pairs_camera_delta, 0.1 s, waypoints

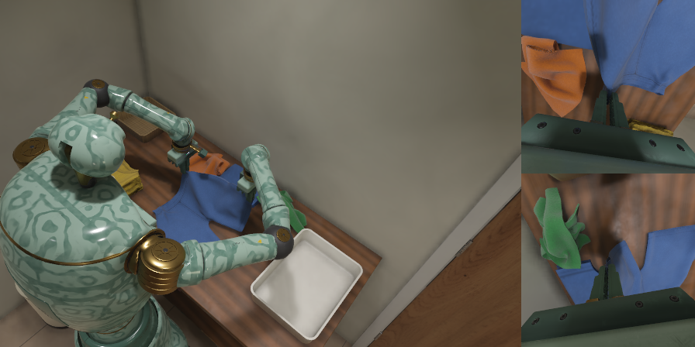R -36 85 1357, -10 65 76, -62 56 -56, 4. L -289 -16 1468, -9 65 76, -61 56 -55, 7. Base. Camera 1249, 10 -65 -75

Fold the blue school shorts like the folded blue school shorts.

R: position x=-14 y=+7 z=-28 rotation rx=-0.3 ry=-0.5 rz=-0.2 grip=+1 | L: position x=-11 y=+8 z=-13 rotation rx=-0.3 ry=-0.7 rz=+0.5 grip=-2 | base forward=+0 left=+0 turn_left=+0.0
